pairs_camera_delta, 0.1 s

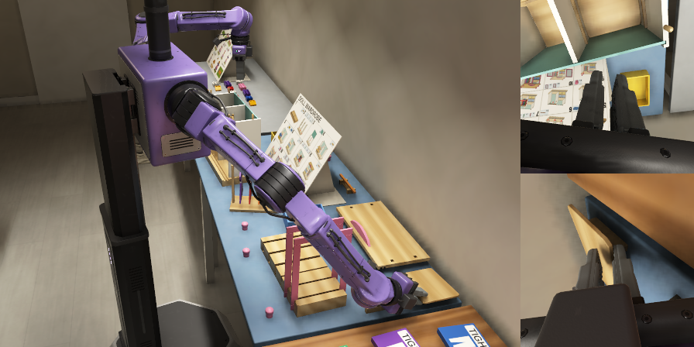R 416 322 1326, 74 23 63, -44 87 20, 16. L -74 -374 1931, 0 88 48, 10 -48 87, 14. Base. Camera 962, 1 -87 -49

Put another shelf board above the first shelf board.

R: position x=+1 y=-7 z=-4 rotation rx=+1.3 ry=+1.2 rz=-2.2 | L: position x=+0 y=+0 z=+0 | base forward=+0 left=+0 turn_left=+0.0
